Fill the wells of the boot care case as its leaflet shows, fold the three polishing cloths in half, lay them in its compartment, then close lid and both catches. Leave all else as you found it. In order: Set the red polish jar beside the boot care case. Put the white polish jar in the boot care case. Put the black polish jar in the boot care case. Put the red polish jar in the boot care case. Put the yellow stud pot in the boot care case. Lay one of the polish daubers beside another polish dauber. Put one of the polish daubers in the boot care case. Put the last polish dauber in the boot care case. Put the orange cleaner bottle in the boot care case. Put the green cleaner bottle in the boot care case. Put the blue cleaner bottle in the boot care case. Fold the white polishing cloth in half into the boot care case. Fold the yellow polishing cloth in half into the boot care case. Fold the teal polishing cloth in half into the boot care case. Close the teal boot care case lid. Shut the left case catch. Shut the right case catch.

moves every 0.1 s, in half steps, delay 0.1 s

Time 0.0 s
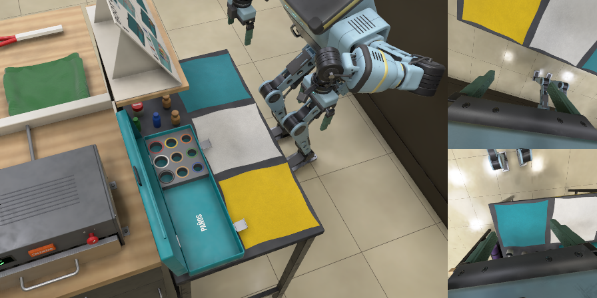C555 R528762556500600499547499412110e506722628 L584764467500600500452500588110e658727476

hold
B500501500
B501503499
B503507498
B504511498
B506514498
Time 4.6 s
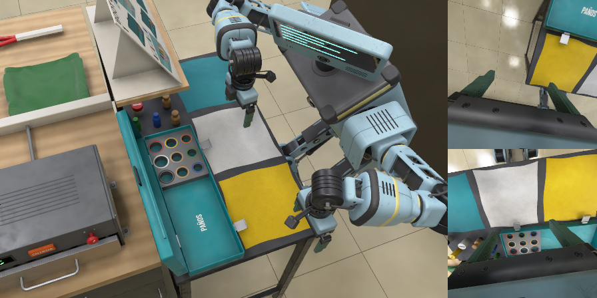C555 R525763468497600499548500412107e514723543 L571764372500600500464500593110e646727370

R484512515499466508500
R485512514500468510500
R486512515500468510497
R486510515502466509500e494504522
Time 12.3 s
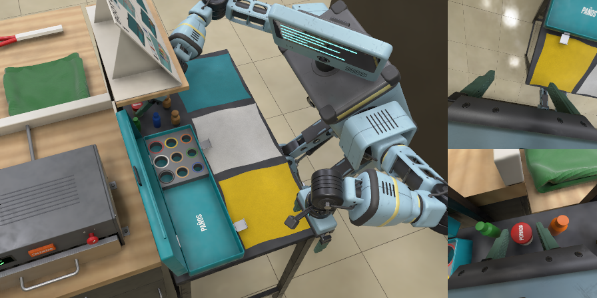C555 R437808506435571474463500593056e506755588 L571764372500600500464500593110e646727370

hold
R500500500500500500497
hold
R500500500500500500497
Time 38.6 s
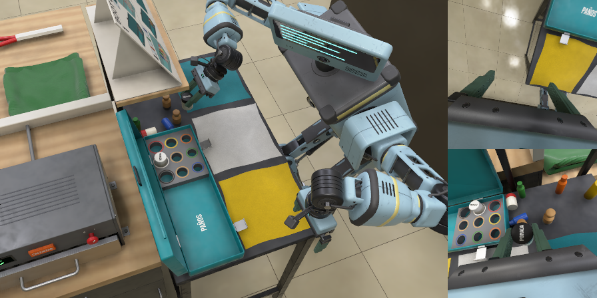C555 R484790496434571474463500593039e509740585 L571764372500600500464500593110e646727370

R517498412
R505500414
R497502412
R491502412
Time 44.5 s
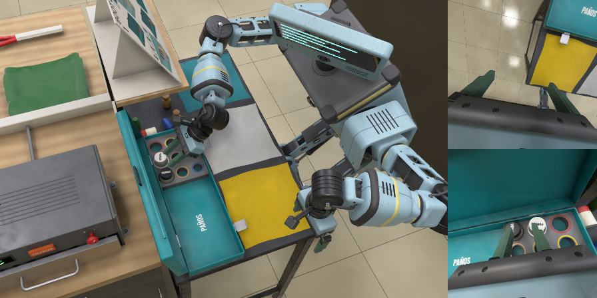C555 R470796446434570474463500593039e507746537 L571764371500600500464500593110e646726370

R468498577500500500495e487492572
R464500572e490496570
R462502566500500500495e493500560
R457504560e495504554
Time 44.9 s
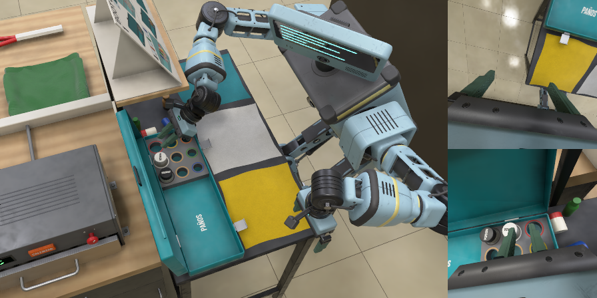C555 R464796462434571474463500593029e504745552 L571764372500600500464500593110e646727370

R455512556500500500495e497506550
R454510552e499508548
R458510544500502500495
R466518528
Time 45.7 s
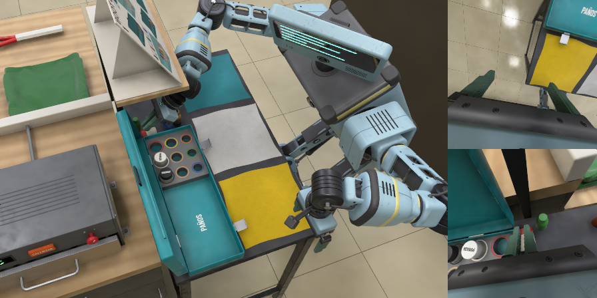C555 R448801478434571474463500593009e503749566 L571764372500600500464500593110e646727370

hold
R500502500
hold
hold
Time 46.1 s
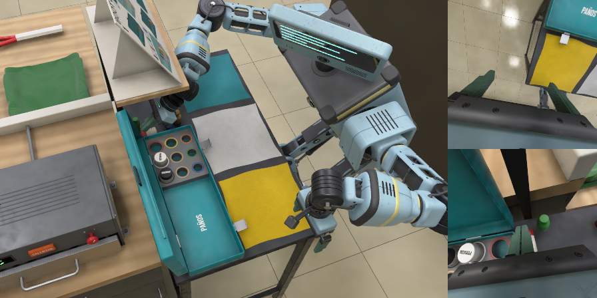C555 R447803478434571474463500593001e503750565 L571764372500600500464500593110e646727370

hold
R500502500
R500504497
R502508496
R502510496
R502510496
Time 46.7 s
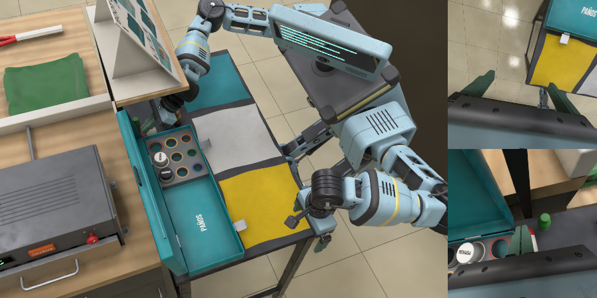C555 R448804478434571474463500593001e503750565 L571764372500600500464500593110e646727370

R500508497
R500508497
R500506500
R500506500
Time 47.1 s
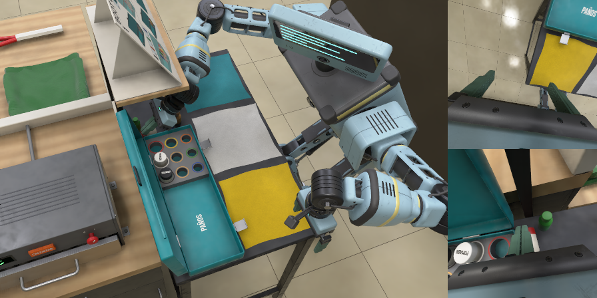C555 R448806477434571474463500593001e503751564 L571764372500600500464500593110e646727370

hold
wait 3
R503506500
R504506502
R507506502
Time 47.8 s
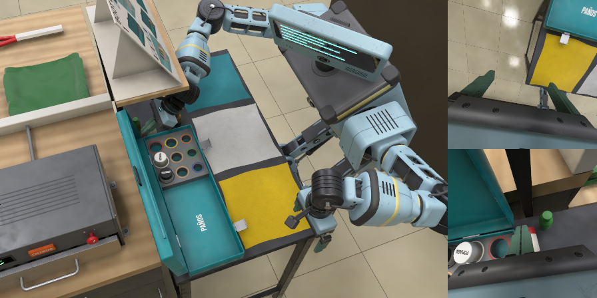C555 R448806477434570474463500593001e503752564 L571764372500600500464500593110e646727370

R508506504
R509506506
R512506506
R509506506
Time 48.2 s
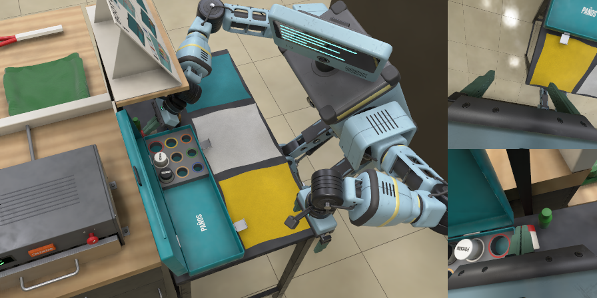C555 R450805478434570474463500593001e503751565 L571764372500600500464500593110e645727370

R508506504
R508506504
R508506504
hold
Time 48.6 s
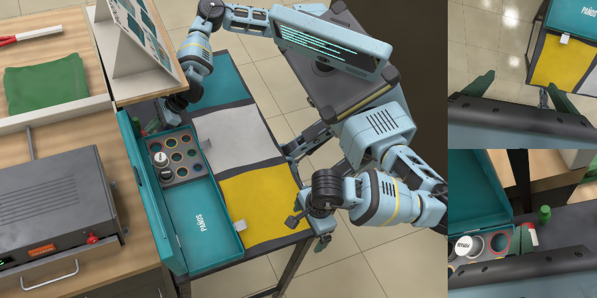C555 R451805478434570474463500593001e503751566 L571764372500600500464500593110e646727370

hold
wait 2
R501506504
R499504506
R499504508
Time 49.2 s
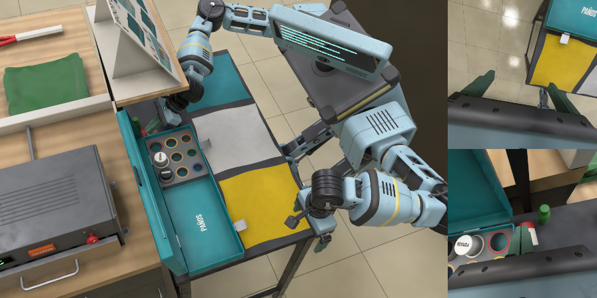C555 R451805479434570474463500593001e503751566 L571764371500600500464500593110e646727370

R497504510
R497504512
R495504514
R494504515
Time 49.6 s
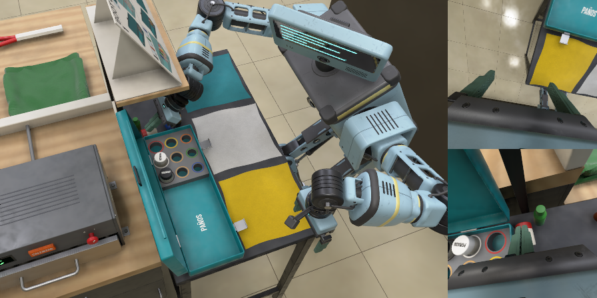C555 R450805481434570474463500593001e503751568 L571764372500600500464500593110e646727370

R494504512
R496504511
R496504511
R496504511
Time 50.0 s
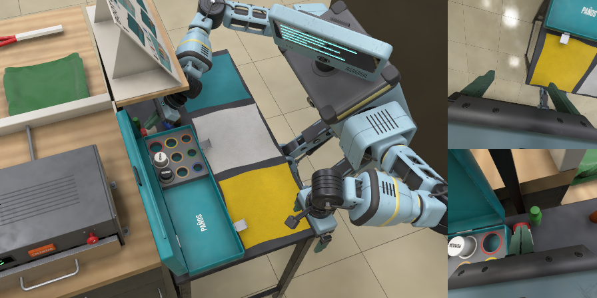C555 R449806483434570474463500593001e503751570 L571764372500600500464500593110e646727370

R496504508
hold
hold
hold
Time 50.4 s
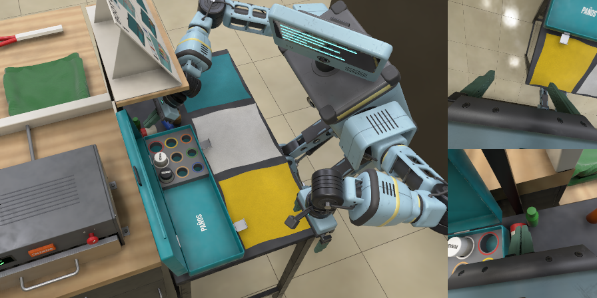C555 R449806484434570474463500593001e503752572 L571764372500600500464500593110e646727370

hold
R498500501502500499508
R500496500
R500490500500500497516
R502488499499500496500
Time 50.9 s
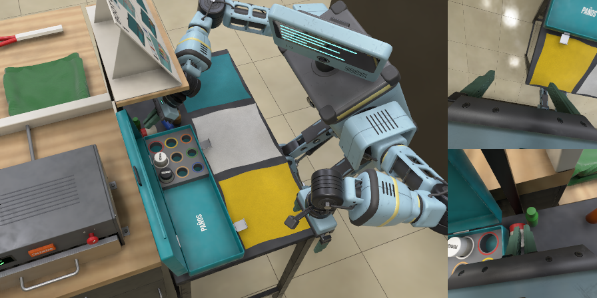C555 R449805484435571474463500593015e503751571 L571764372500600500464500593110e646727370

R504490499500500490517
R507496500502498486500e502486496
R507500500501498482509
R510506500503500480500
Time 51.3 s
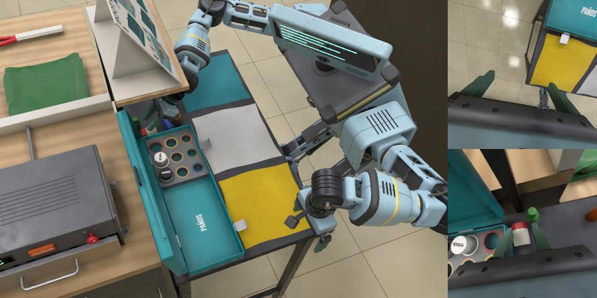C555 R450804484442577474462503593046e504749571 L571764372500600500464500593110e646726370

R511510502503500480500
R512510503504500482500
R512510506504500485500
R512510503502500486500
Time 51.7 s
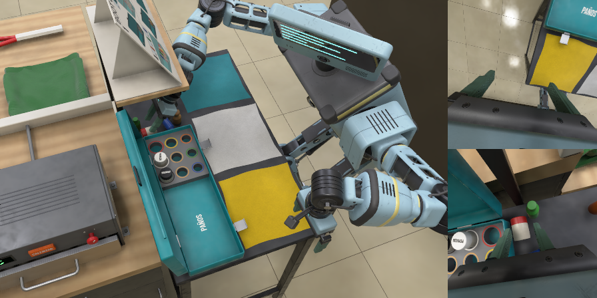C555 R452805485452584476463506593046e503749570 L571764372500600500464500593110e646727370

R510510503503500488500
R507506502
R503502500502500496500
hold
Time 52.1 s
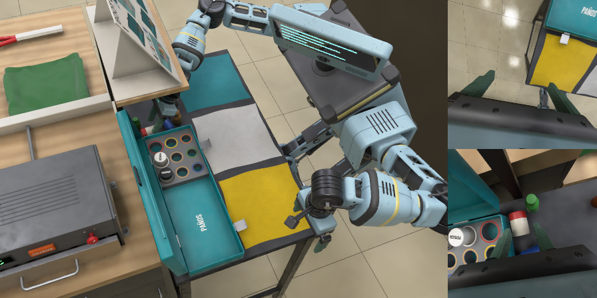C555 R454807485458588477463507593046e503750569 L571764372500600500464500593110e646727370

R500500500
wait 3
R502500499
R502500496
R500500493
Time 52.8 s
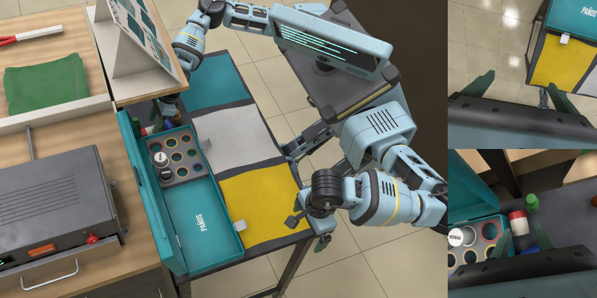C555 R454807485459588477464507593046e503750569 L571764372500600500464500593110e646727370

R497502492
R492504493
R490506493
R487508492
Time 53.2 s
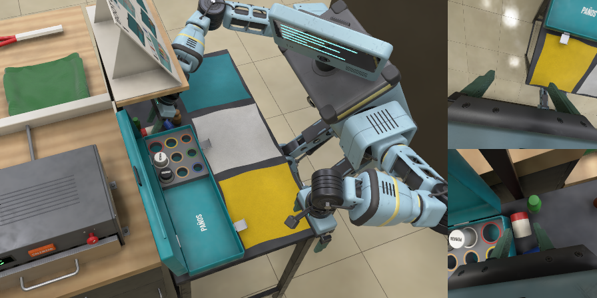C555 R453807484459588477464507593046e503750568 L571764372500600500464500593110e646727370

R487510492
R491510494
R495508496
R497508500
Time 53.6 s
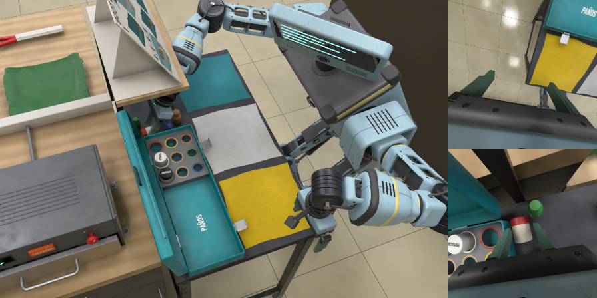C555 R451809483459588477464507593046e503751566 L571764372500600500464500593110e646727370

R498506501
R498504504
R496502505
R496502505
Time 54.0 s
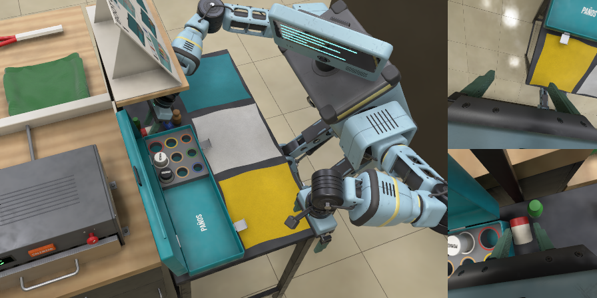C555 R451810483459588477463507593046e503752566 L571764371500600500464500593110e646727370

R498502504
hold
hold
hold
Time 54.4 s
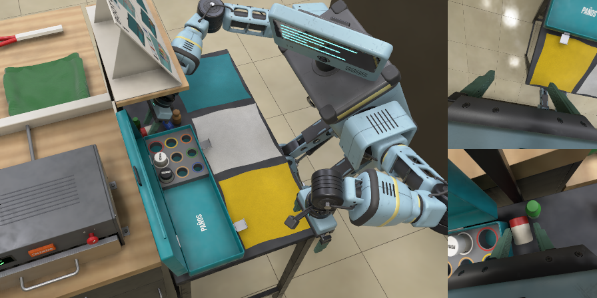C555 R451810484459588477464507593046e503752566 L571764372500600500464500593110e646727370

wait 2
R499504498
R500506497
R500510497
R500510497
R499512498
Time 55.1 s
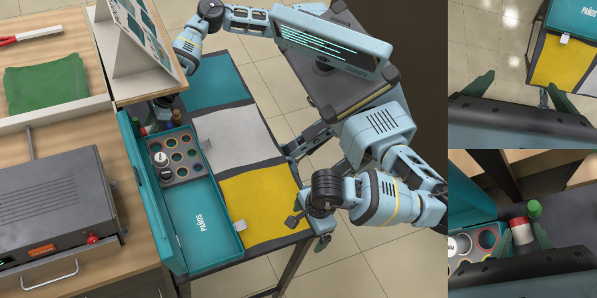C555 R451811484459588477464507593046e503753566 L571764372500600500464500593110e646727370

R500514500
R498518501
R500522500e500500497
hold
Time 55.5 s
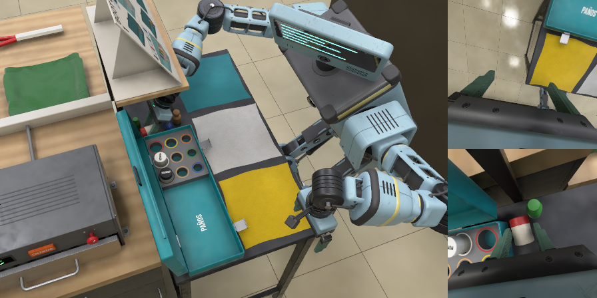C555 R451812483459588476464508593046e503753566 L571764372500600500464500593110e646726370

R498522501
hold
R498522501
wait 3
R498520501
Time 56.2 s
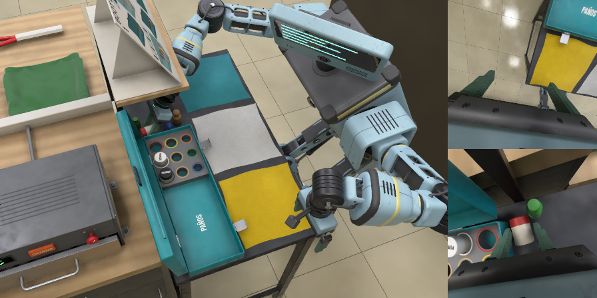C555 R451812483459588475464509593046e503753566 L571764372500600500464500593110e646727370

R498516501
R498510501
R498504501503500500500
R497498502
R497496502498500501500
R497496502494500499500
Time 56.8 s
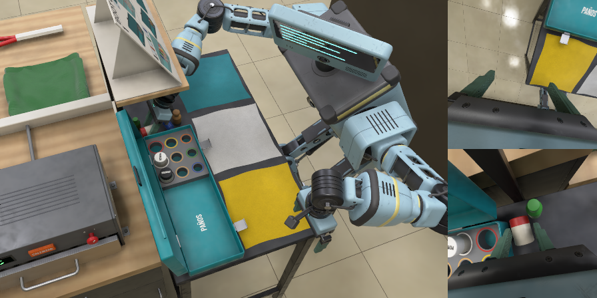C555 R450812483460588476463509593046e503753566 L571764371500600500464500593110e646727370

R500500503492500496500
R498502504492500496500
R498504501493500498500
R500506500496500498500
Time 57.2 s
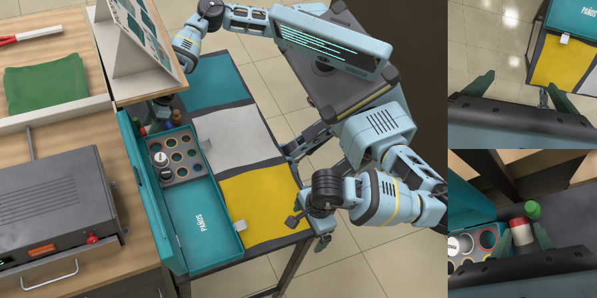C555 R450811484461587471464515592046e503754569 L571764372500600500464500593110e646727370

R500508500
R497510500
R497510500
R500508500
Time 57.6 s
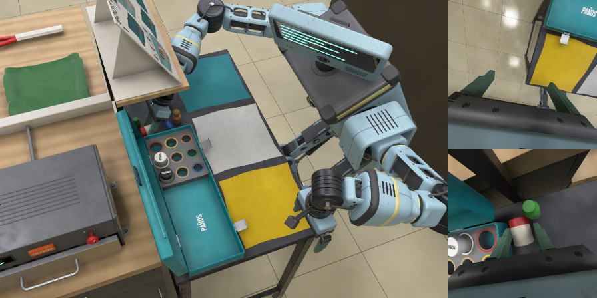C555 R450813484462587470464516592046e503755570 L571764372500600500464500593110e646727370

hold
R500502500
hold
hold
hold
